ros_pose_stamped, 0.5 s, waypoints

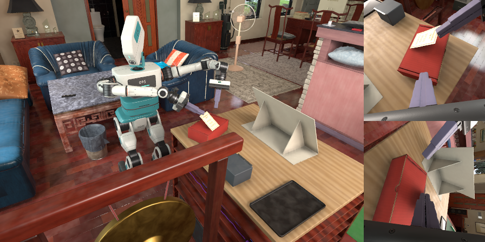R 629 189 1001, 49 73 -48, 51 20 83, 0. L 581 326 988, 42 -41 -81, -69 -73 1, 0. Base. Camera 1607 -477 1680, -75 40 -53, 48 88 0
right_pose: {position: {x: 0.6288, y: 0.1886, z: 1.0012}, orientation: {x: 0.378, y: 0.773, z: 0.505, w: 0.070}}
right_gripper: {position: 0.0001}
left_pose: {position: {x: 0.5809, y: 0.3263, z: 0.9876}, orientation: {x: 0.884, y: -0.351, z: 0.284, w: 0.120}}
left_gripper: {position: 0.0000}
base: {forward: 0.0000, left: 0.0000, turn_left: 0.000}

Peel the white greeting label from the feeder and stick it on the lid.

right_pose: {position: {x: 0.6152, y: 0.1838, z: 0.9708}, orientation: {x: 0.342, y: 0.751, z: 0.552, w: 0.115}}
right_gripper: {position: 0.0000}
left_pose: {position: {x: 0.5809, y: 0.3262, z: 0.9876}, orientation: {x: 0.885, y: -0.351, z: 0.283, w: 0.120}}
left_gripper: {position: 0.0008}
base: {forward: 0.0001, left: 0.0000, turn_left: 0.000}
